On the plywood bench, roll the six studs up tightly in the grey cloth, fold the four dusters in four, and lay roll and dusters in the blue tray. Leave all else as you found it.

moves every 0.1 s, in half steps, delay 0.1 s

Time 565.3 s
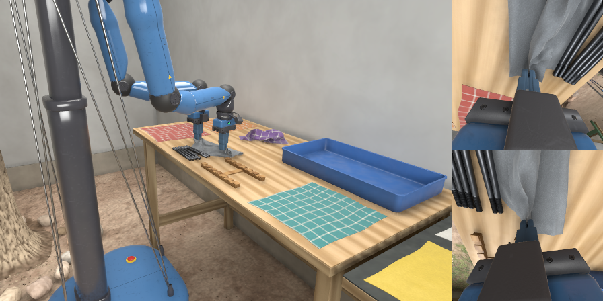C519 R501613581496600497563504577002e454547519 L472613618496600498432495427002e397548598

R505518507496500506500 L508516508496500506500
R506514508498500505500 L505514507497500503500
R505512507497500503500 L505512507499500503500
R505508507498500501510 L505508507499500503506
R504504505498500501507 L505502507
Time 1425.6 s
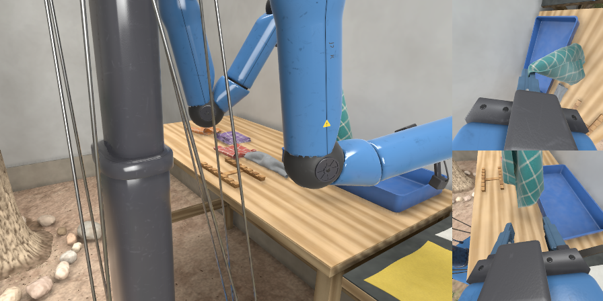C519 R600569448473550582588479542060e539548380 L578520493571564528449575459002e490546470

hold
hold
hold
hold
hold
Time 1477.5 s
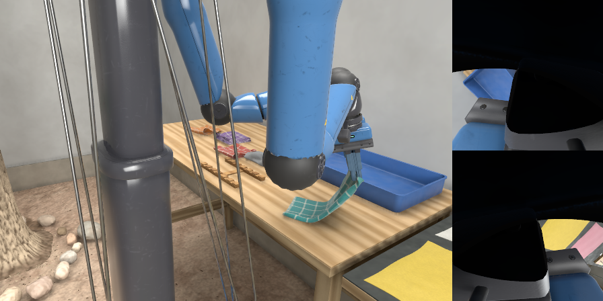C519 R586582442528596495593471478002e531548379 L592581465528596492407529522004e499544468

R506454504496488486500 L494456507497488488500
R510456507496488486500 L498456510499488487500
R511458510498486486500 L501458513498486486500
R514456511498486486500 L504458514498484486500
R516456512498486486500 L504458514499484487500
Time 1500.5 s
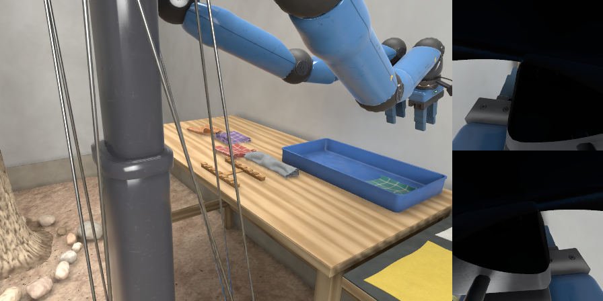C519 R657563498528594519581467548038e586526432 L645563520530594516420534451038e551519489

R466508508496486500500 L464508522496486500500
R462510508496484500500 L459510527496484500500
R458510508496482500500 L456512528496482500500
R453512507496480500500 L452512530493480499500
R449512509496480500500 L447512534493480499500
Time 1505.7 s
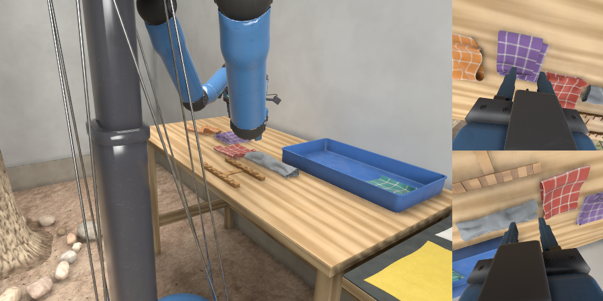C519 R530592565500597526446479581044e518555473 L513592638512598513554505416044e473554560

B506537500
L502496495 B504530500
B503521500
B502511500
hold
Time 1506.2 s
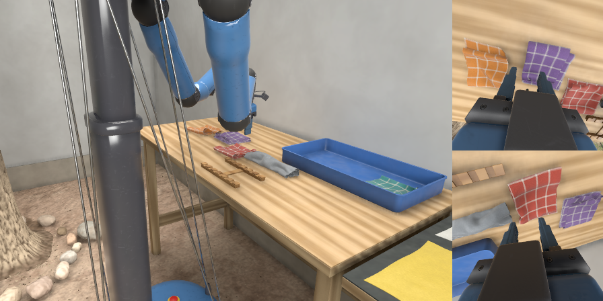C519 R522592582501597525446479581044e510555490 L505592655512598513554505416044e465555577

hold
hold
hold
hold
R497500503
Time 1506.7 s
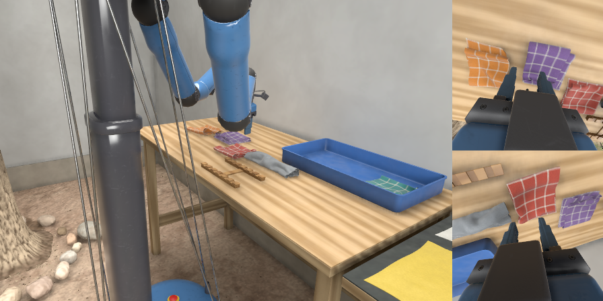C519 R522592582500597526446478581044e509555491 L505591655512598514554505416044e465555578

hold
hold
hold
R499506498498500501500
R499514498494500501500
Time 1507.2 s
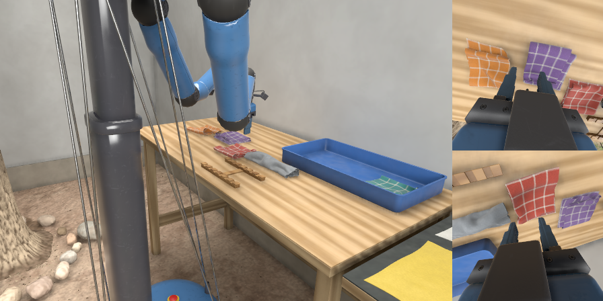C519 R522592583500597526446479581044e509555491 L505592655512598514555505416044e465555578

R500520500492500501500
R500524500490500502500
R499528498488500503500
R500530496488498503500
R501532497490498502500
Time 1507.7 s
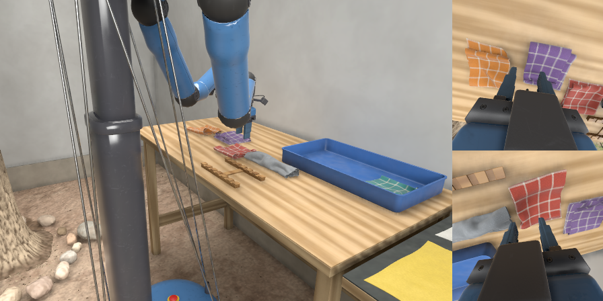C519 R521598582499598517446485583044e510553494 L505592655512598514555505416044e465555578

R499532498490500502500
R499532498490500502500
R499530498493500503500
R501530497496500502500
R502526499498500501500
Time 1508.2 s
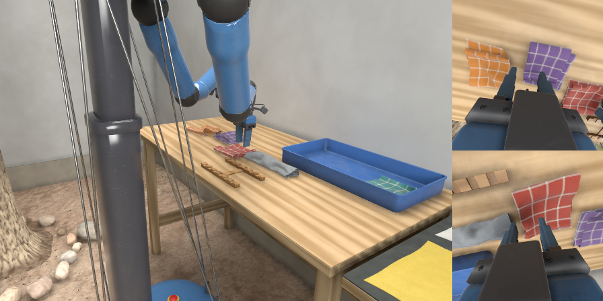C519 R521607582496600508446491583044e511550498 L505592655512598514555505416044e465555578

R500524500
R500522500
R499522498
R499520498
R500518500503500501500
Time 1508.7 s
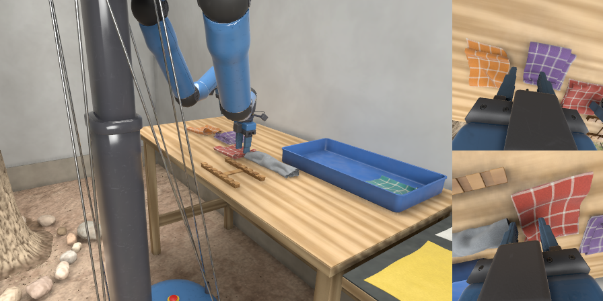C519 R522614582495600507446492584044e511549499 L505592655512598514555505416044e465555578

R500516500
R499512498
R498508501
R498506501
R500504500
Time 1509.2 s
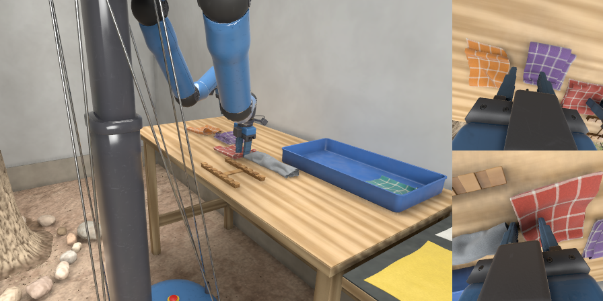C519 R521618582495600508446490583044e511549499 L505592655512598514554505416044e465555578

hold
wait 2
R498500501501500502496
R497500503503500503491
R496500506
R496500506503500503486
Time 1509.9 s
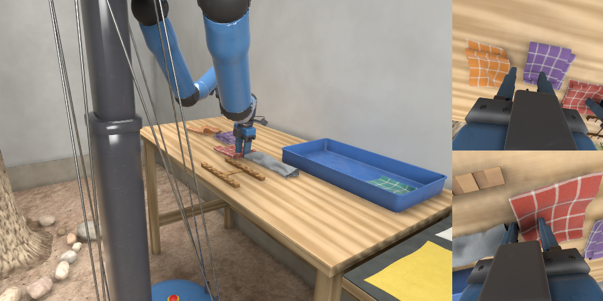C519 R521619582494599509446489583044e511549499 L505592655512598514554505416044e465555578

R496500506505500502500
R498500505505500502492
R496500506503500503500
R497500503503500503496
R497500503503500503500
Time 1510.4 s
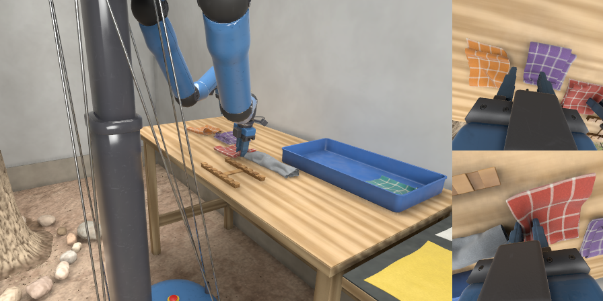C519 R520619584492599512446485583023e511549498 L505592655512598514555505416044e465555578

R497500503503500503495
R495500504503500503500
R497502503503500501497
R497502503503500501500
R497500503502500499494
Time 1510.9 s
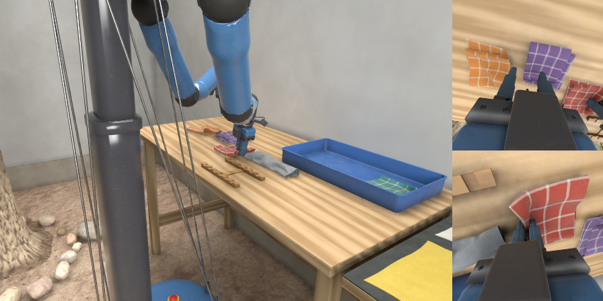C519 R520618585490598516447481582012e512550498 L505592655512598514555505416044e465555578

R496500506500500500494
R494500507
hold
hold
R500500500
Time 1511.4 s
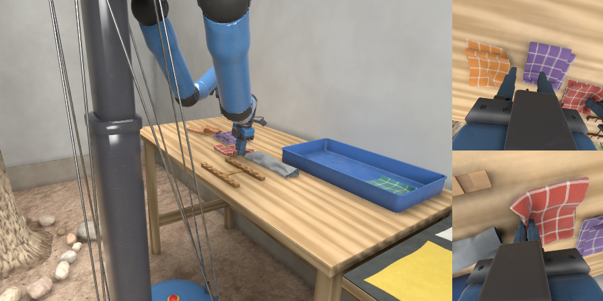C519 R519618586489598516447481582007e511549499 L505592655512598514555505416044e465555578

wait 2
R500494500
R501488502
R499484503
R497478503
R497476503
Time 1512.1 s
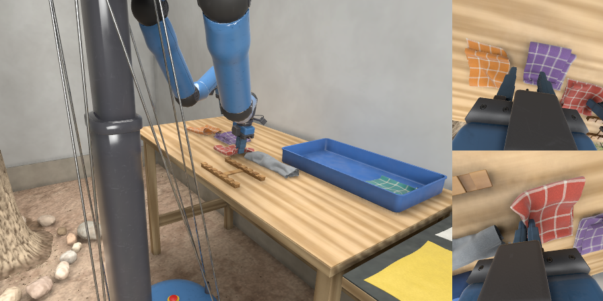C519 R519616586489598516447481582007e511549499 L505592655512598514555505416044e465555578

R497476503
R496474506502500499500
R495472509504500500500
R493472510504500500500
R491470510506500499500
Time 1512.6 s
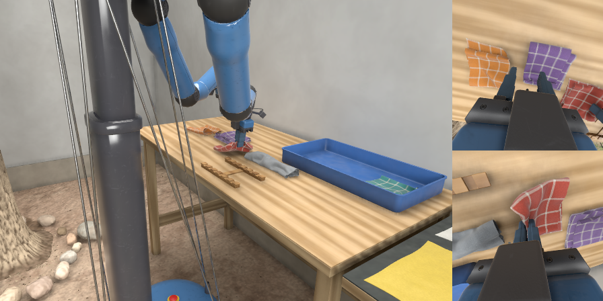C519 R518609588490598518447479582007e511549499 L505592655512598514555505416044e465555578

R490470513509500500500
R492472512509500500500
R493476510507500501500
R494482507505500502500
hold
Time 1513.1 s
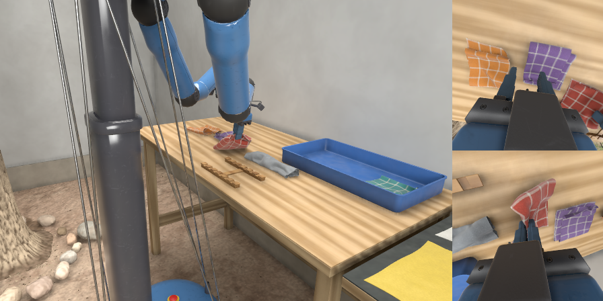C519 R516602591489596525447474580007e510550498 L505592655512598514555505416044e465555578

R498498501
hold
hold
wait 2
R499488503503502501500
R498478505503502503500
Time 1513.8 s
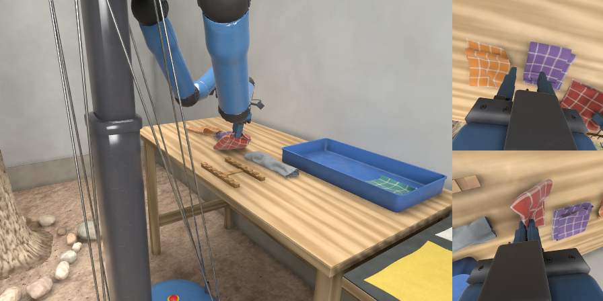C519 R515600592489596526447472580007e510550498 L505592655512598514555505416044e465555578

R498468505505502507500
R499462507506504508500
R501458508506504508500
R501456508506504508500
R502458505505506507500
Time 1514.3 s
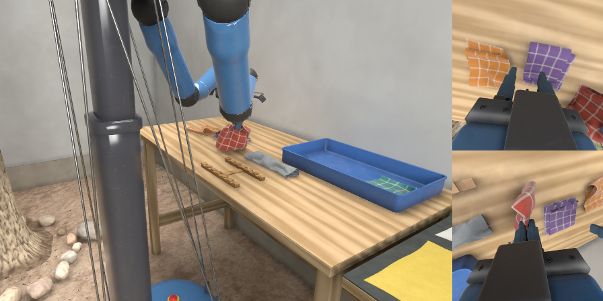C519 R515591594483594531452465580007e511550498 L505592655512598514554505416044e465555578

R504460505505506507500
R508464503504506505500
R513466499504510505500
R520468496503512503500
R525468491503514501500
